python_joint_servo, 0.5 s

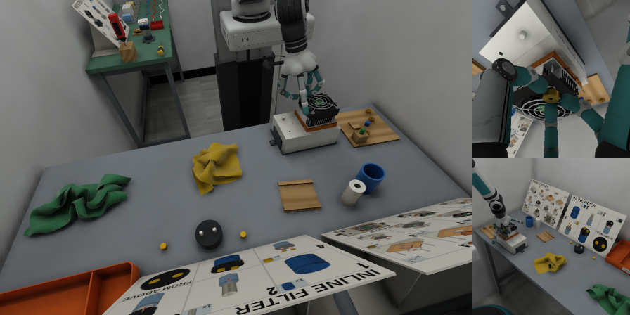R joints -5 9 144 39 18 -122, 421 79 150, 20 21 -96, -2 98 21, 24, tips 0 -20 133, 113 -37 129, 11 16 133, -12 16 132, -113 -37 129. Torso joints 774. Base. Camera 979 -234 578, -64 9 -76, 20 98 -6
arm.servo_j([-0.080, 0.156, 2.516, 0.680, 0.312, -2.127])
arm.gripper.move(0.024)
arm.move_thumb(0.000, -0.020, 0.133)
arm.move_index(0.113, -0.037, 0.129)
arm.move_middle(0.011, 0.016, 0.133)
arm.move_ring(-0.012, 0.016, 0.132)
arm.move_little(-0.113, -0.037, 0.129)
torso.move(0.774)
base.move(0.000, 0.000, 0.000)

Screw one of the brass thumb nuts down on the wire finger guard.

arm.servo_j([-0.079, 0.159, 2.514, 0.691, 0.311, -2.850])
arm.gripper.move(0.014)
arm.move_thumb(0.000, -0.015, 0.133)
arm.move_middle(0.008, 0.012, 0.133)
arm.move_ring(-0.009, 0.012, 0.132)
